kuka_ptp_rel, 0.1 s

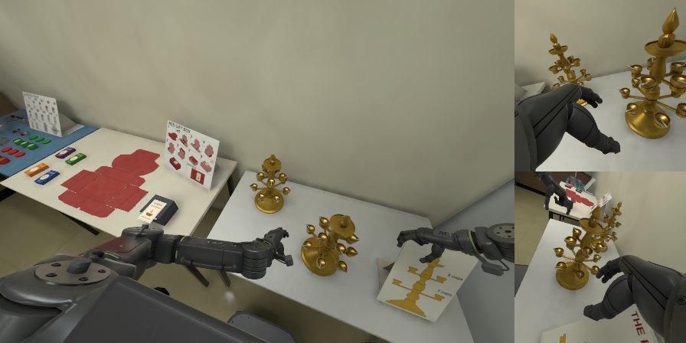R joints 77 67 -108 72 141 -55 -73, 473 -378 1016, -22 14 -97, 55 83 0, 50, tips 12 8 105, 20 71 106, 5 71 105, -8 34 55, -18 32 50. L joints 26 35 -78 121 -9 -70 109, 379 4 969, 10 -47 -87, -98 -21 0, 70, tips 12 2 105, 20 -80 105, 5 -80 106, -8 -34 55, -17 -33 50. Torso joints 911. Base. Camera 130 24 1583, 66 22 -72, 32 -95 0

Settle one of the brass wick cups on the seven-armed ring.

R: PTP_REL {A1 -0.02, A2 -0.03, A3 0.01, A4 -0.06, A5 0.02, A6 -0.03, A7 -0.03}
L: PTP_REL {A1 -0.16, A2 0.33, A3 0.10, A4 0.56, A5 -0.01, A6 -0.20, A7 -0.08}
